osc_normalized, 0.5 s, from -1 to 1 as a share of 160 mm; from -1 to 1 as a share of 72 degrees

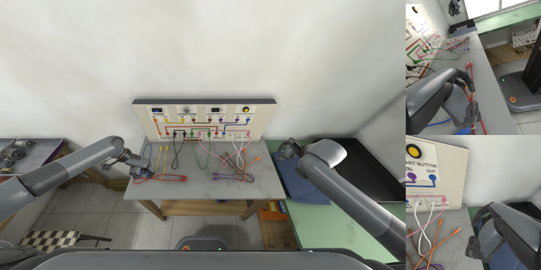R 475 -351 168, 12 35 -93, 82 -56 -11, 11, tips 18 27 107, 26 65 109, 6 44 75, -13 40 67. L 409 287 61, -34 1 -94, -25 96 10, 10, tips 17 -27 107, 26 -65 109, 6 -44 75, -13 -40 67. Base. Head 0 49. Camera 128 0 699, 66 0 -75, 0 -100 0

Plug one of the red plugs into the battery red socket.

[0.000, 0.000, 0.000, 0.000, 0.000, 0.000, 0.77, 0.000, 0.000, 0.000, 0.000, 0.000, 0.000, 0.000, 0.000, 0.000, 0.000, 0.000, 0.000, -0.006, -0.347, 0.005, -0.001, -0.023, 0.450, 0.78, 0.000, 0.000, 0.000, 0.000, 0.000, 0.000, 0.000, 0.000, 0.000, 0.000, 0.000, 0.000, 0.000, 0.000, 0.000, 0.000, 0.000]
